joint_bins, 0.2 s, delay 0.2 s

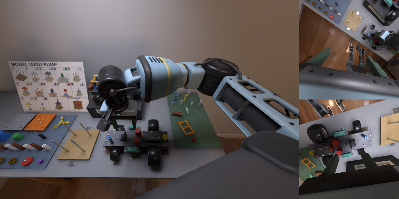R joints 114 16 -86 104 -91 94 107, 437 -12 162, 0 0 -100, 35 94 0, 66. L joints 158 46 -84 105 -50 115 -110, 367 225 464, 0 0 -100, 0 -100 0, 110. Torso joints 407. Base. Head -20 45. Camera 190 -27 535, 67 -24 -71, -34 -94 0

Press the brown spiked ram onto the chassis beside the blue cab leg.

129 155 125 136 128 123 117 162 129 128 128 127 128 129 128 255 127 128 128 128 128 128
